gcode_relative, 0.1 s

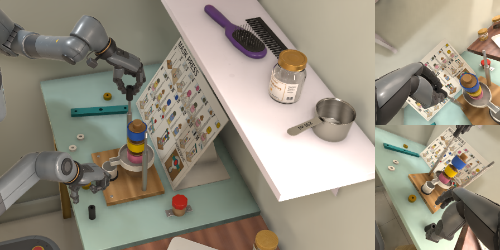R 308 -139 81, 0 0 -100, 91 42 0, 69, tips 16 4 124, 27 89 125, 6 89 125, -13 40 67. L 477 56 265, 3 -3 -100, -99 17 -3, 11, tips 17 -32 123, 25 -60 125, 6 -59 125, -14 -43 57. Base. Camera 139 -1202 1350, 29 67 -68, 94 -32 8

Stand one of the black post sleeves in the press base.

T1 G91 G1 X0.0 Y0.0 Z0.0 A0.0 B0.0 C0.0 S68.9
T2 G91 G1 X-0.5 Y-0.6 Z-1.4 A0.0 B0.0 C0.0 S0.0
T2 M100 (thumb) 0.0 -1.7 -0.2
